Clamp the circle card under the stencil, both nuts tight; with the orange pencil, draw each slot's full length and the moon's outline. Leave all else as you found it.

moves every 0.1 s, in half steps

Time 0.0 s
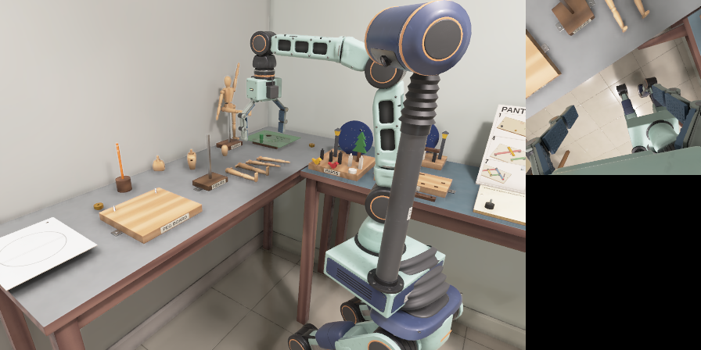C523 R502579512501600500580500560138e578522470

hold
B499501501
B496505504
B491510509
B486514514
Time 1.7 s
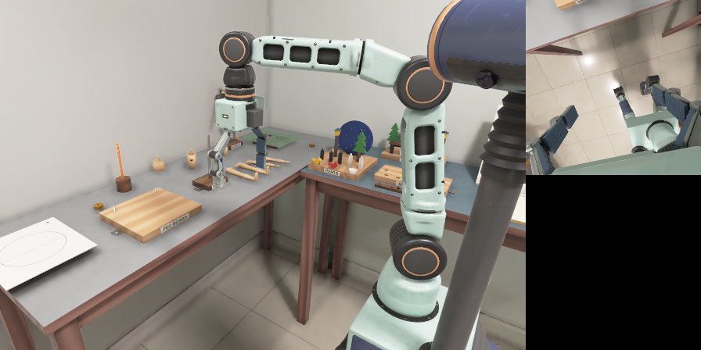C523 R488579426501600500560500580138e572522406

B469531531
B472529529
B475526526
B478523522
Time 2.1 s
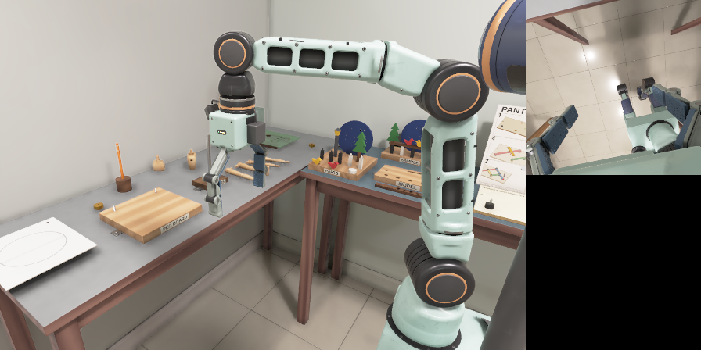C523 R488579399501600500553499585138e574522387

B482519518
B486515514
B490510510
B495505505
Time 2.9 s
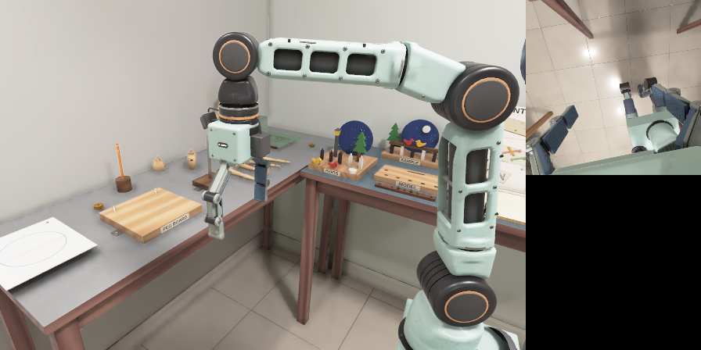C523 R490579385501600500549500587138e576522376

R480504492502492504460
R457510482500482508460
R432518470502472513460
R414524464502464518460
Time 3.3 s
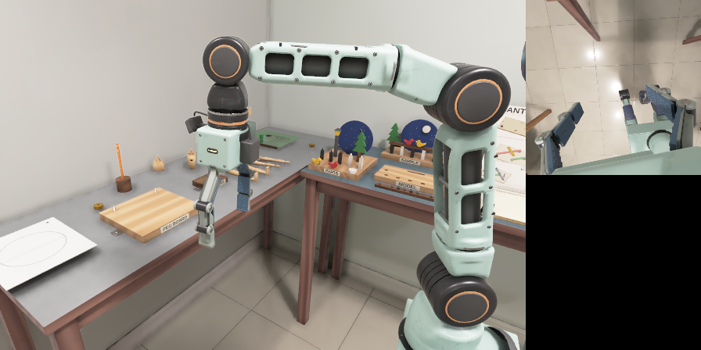C523 R481581381495600501537501593115e572522376

R397524459502460521460
R386524455502456524460
R381524452502454527460
R384520455501456528460
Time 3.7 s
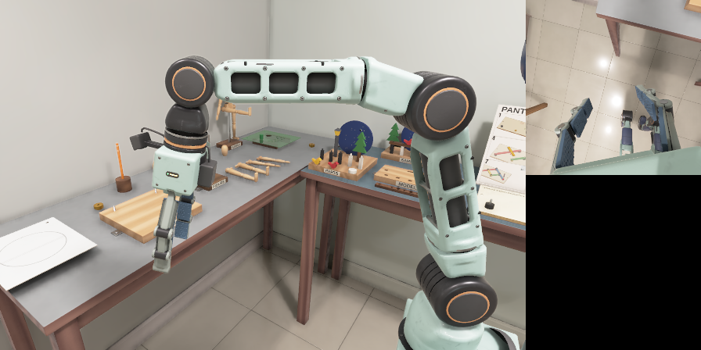C523 R458587371479598498506503600083e560526376

R391514462501462531460
R397512467503466532460
R393508471506468538463
R384508475510468542500
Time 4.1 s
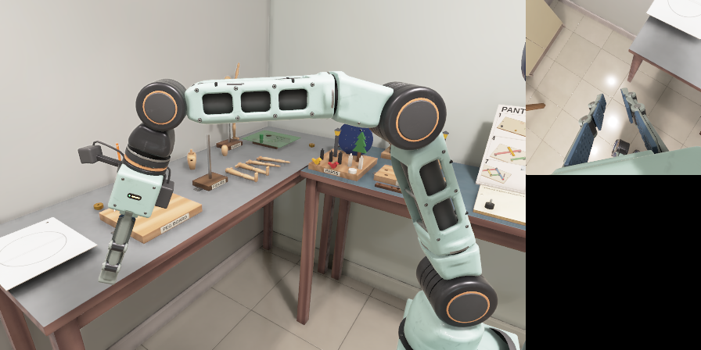C523 R435590364459591492479499598027e551529376

R388504483513472545500
R395504493514476546500
R398504504519480547500
R397506514523482549500
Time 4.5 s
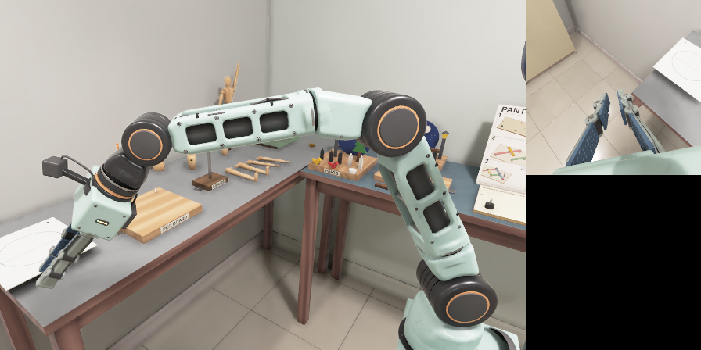C523 R411591362434575492464479591019e545533377

R406508525526486546500
R416512537528492543500
R428516548534498537500
R437526556539502531500
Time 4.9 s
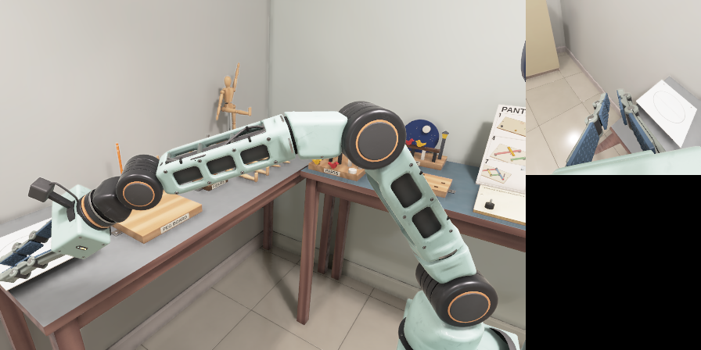C523 R393594369415553500468450580019e538537374

R449530564543504524500
R463532569545508517500
R480534574546514510500
R492540577550518502500
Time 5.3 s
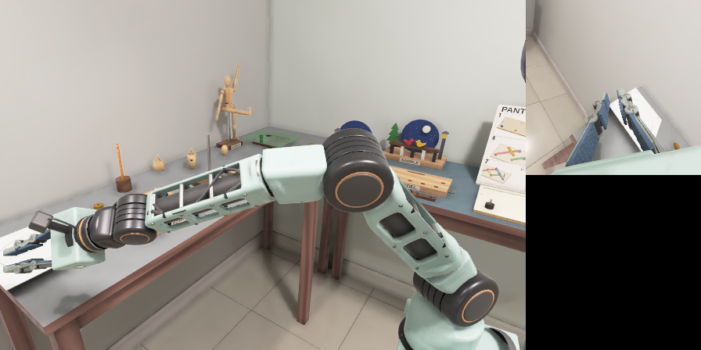C523 R384602383410540519479423561019e530546356

R503546582552522497500
R513548586553526492500
R518544577551524490500
R520540567543520488500
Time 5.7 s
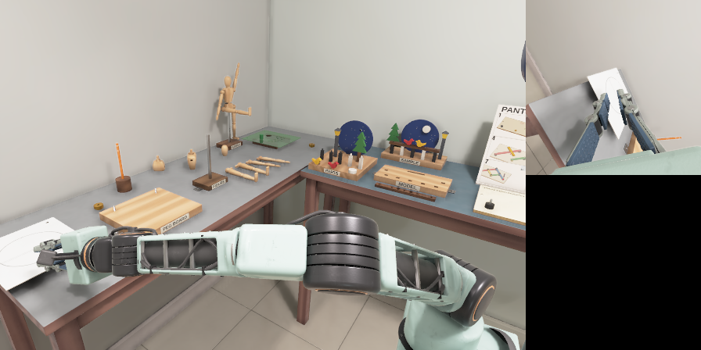C523 R386613400417533545481407531019e522567335

R518532552532516492500
R514522535521512495500
R508510518511508497500
R503502508504504498500
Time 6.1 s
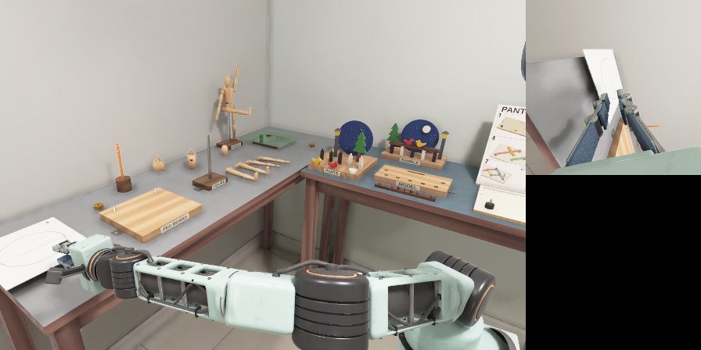C523 R389618408423528557478404517019e519579329

hold
R500500500
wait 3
R500502503
hold
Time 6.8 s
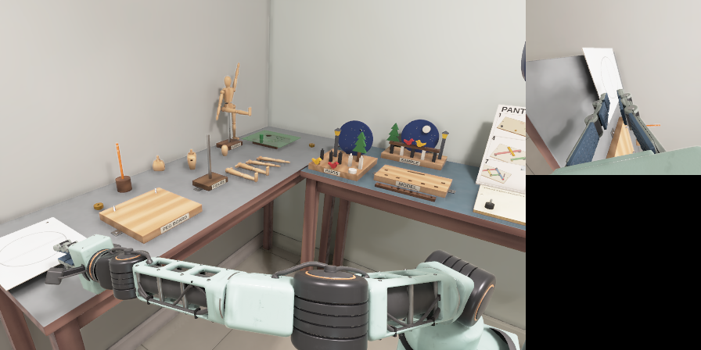C523 R389618409423528558478404516019e519579329

hold
hold
R493520502
R486542503500498500500
